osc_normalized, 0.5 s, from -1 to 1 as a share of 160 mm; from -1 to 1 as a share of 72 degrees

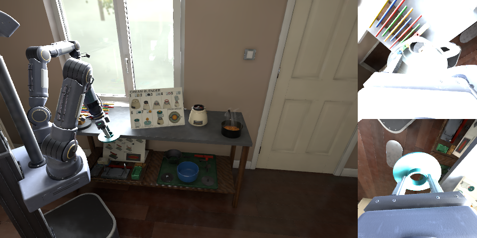R 342 -34 149, 23 -12 -97, 46 89 0, 55. L 414 497 367, 0 0 -100, -9 -100 0, 80. Base. Camera -44 -1080 811, 60 64 -48, 73 -68 0

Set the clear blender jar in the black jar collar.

[-0.001, 0.001, 0.000, 0.000, 0.000, 0.000, 0.19, -0.001, 0.001, 0.000, 0.000, 0.000, 0.000, -0.52, -0.028, -0.042, 0.004]
